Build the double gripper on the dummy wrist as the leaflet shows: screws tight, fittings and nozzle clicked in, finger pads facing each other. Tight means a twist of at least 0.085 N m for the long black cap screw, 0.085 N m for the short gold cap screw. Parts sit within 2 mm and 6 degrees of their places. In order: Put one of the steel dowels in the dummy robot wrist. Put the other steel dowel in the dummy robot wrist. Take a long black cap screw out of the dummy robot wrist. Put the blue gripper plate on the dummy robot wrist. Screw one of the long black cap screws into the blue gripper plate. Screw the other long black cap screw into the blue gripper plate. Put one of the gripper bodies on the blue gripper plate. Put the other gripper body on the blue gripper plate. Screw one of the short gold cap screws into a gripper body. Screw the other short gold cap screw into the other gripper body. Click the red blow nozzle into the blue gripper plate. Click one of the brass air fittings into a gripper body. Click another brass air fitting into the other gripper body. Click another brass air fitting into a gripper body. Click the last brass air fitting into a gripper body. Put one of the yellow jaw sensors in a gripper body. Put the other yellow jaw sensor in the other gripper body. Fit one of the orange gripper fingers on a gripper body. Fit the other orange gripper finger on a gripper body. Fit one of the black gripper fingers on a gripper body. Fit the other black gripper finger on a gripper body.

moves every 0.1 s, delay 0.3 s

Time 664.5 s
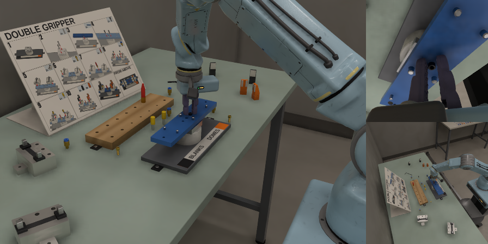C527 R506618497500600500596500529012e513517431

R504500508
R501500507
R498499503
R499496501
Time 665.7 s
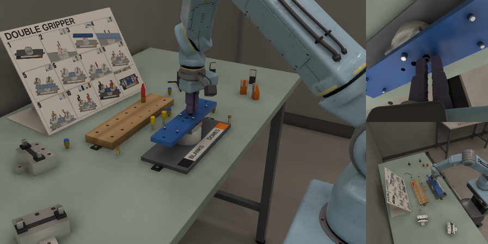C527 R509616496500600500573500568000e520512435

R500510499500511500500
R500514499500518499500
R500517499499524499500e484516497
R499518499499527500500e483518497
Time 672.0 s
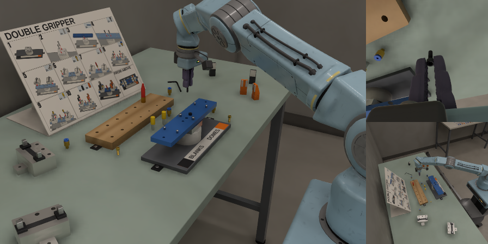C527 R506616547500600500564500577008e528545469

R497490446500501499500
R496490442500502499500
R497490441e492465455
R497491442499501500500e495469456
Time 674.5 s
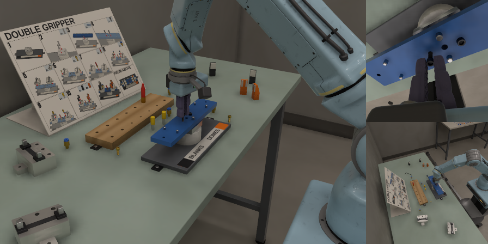C527 R503614486500600500568499573008e519509427

R500501500
hold
R500501500500502500500
R499501500500514500500
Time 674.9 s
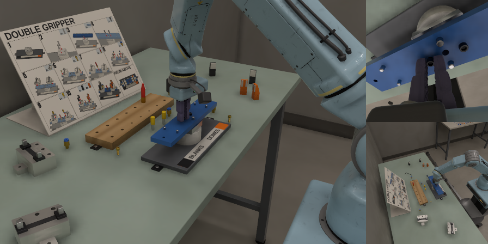C527 R503617486500600501568499573008e518510428

R499500500500524500515
R499500500500518500503e491505494
R500501500500504500500
R498502498500487500500
R498502496500476500500
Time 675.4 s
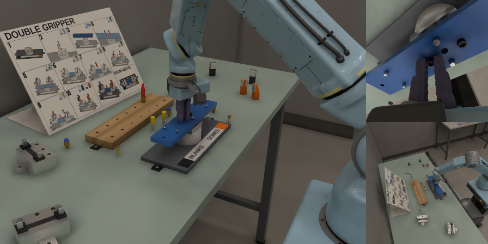C527 R502617486500600501583499556013e515512426

R502501495500482500500
R506501495
R504500501
R500500508
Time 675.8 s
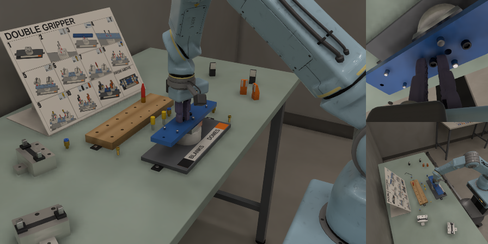C527 R502617485500600501570499572013e517510427

R495501510499500500500
R493500508
R497500501
R501500493
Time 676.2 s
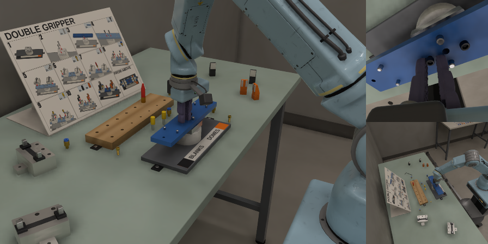C527 R503617486500600500568500573011e517511429

R505500490
R507500493
R504500501
R500500508
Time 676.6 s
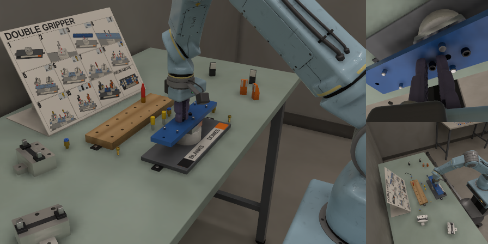C527 R502617485500600500568500573013e518510428

R495500510
R493500508
R496500501e496503496
R501500493
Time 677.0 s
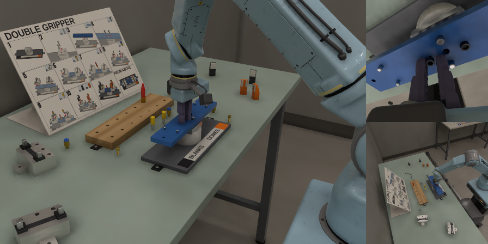C527 R503618486500600499568500573011e518511429

R505500490
R508500493
R504500501
R499500509
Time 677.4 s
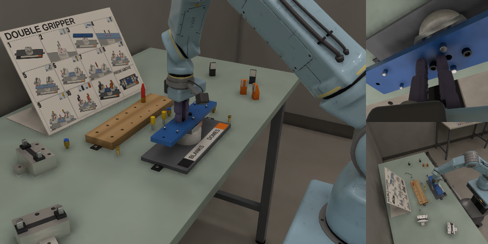C527 R502618485500600500568500573013e517511428

R495500511
R493500508
R497500500501500500500
R501500492
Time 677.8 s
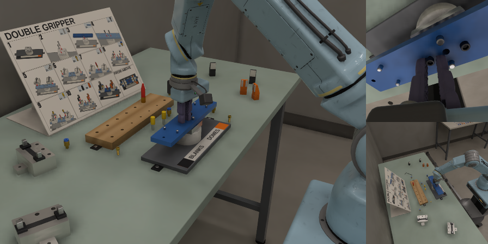C527 R503618486500600499568500573011e517511429

R505499490
R507500493
R504500501
R500500508
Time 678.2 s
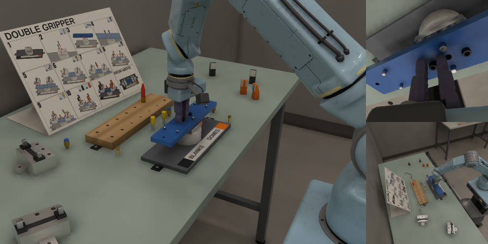C527 R502618485500600500568500573013e517510428

R495500510
R493500508
R496500501
R501500493
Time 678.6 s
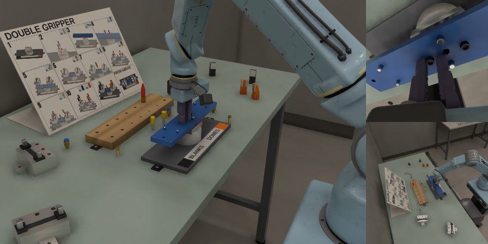C527 R503617486500600500568500573011e518511429

R505500490
R508500493
R504500501
R499500508
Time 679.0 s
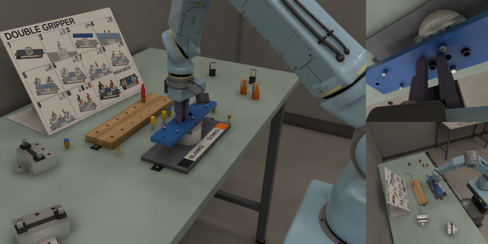C527 R502617485500600500568500573013e518510428

R495500510
R493500508
R496500501
R501500493
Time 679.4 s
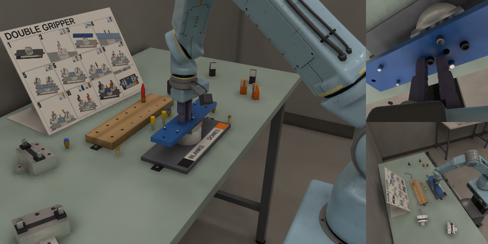C527 R503617486500600500568500573011e518511429

R506500490
R508500493
R504500501e499500500
R499500508
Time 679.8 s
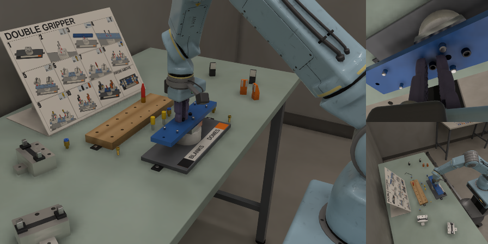C527 R502617485500600500568500573013e518510428

R494500510
R493500508
R496500501
R501500493
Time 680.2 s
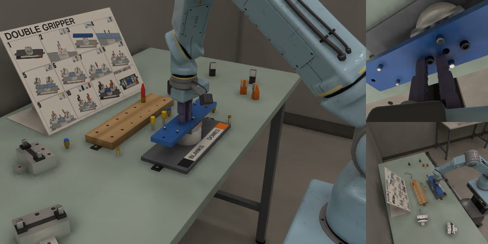C527 R503617486500600500568500574011e517511429

R506500490
R508500493
R504500501
R500500508
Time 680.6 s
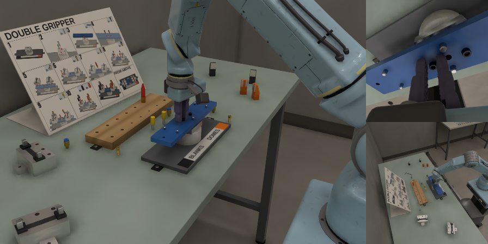C527 R502617486500600500568500573012e517511428

R497500506
R497500502
R498500500
hold
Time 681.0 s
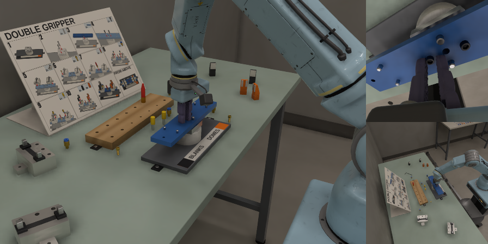C527 R503618485500600500568500574011e518510428

hold
hold
R499500498
R498500497
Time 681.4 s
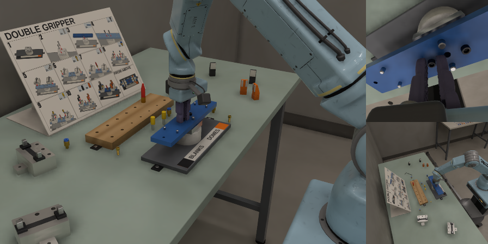C527 R502618486500600500568500573011e517511428

R502500495
R506500495
R504500501
R499500509
R495500510
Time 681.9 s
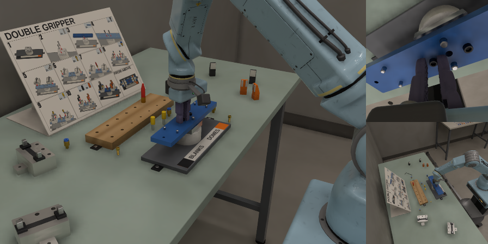C527 R503618484500600500568500573012e518510428

R494500508
R497500501
R501500493
R505500490
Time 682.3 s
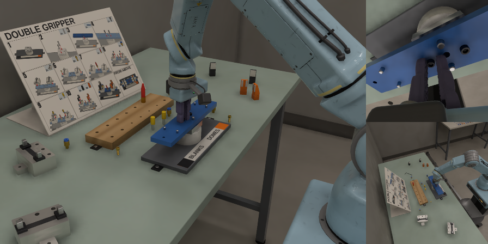C527 R502618486500600500568500573011e517511429

R507500493
R504500501
R500500508
R495500510
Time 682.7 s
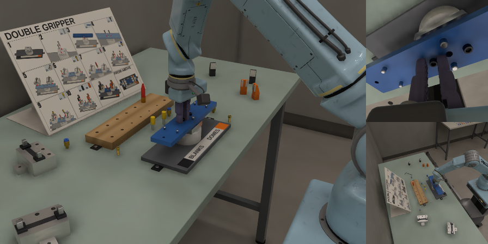C527 R503618484500600500568500573012e518510428

R493500508
R496500501
R501500493
R505500490e500496493
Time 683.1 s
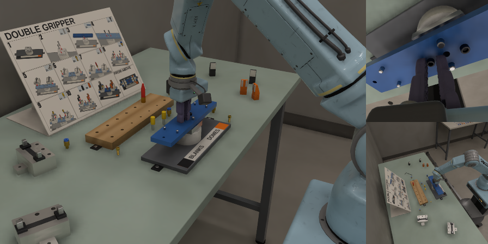C527 R502617486500600500568500573011e517511429

R508500493e501496495
R504500501
R499500509
R494500511
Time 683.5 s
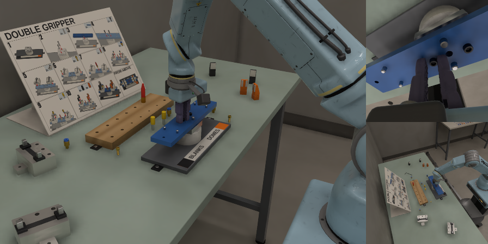C527 R503618485500600500568500573012e517510428

R493500508
R497500500
R501500493
R505500490
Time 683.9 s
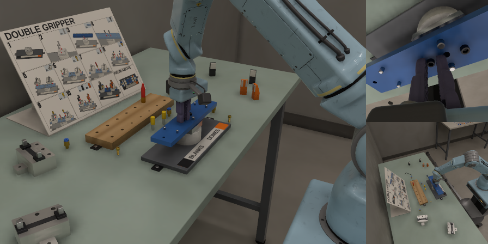C527 R502618487500600500568500574011e517512429

R508500493
R504500501
R499500509
R495500511
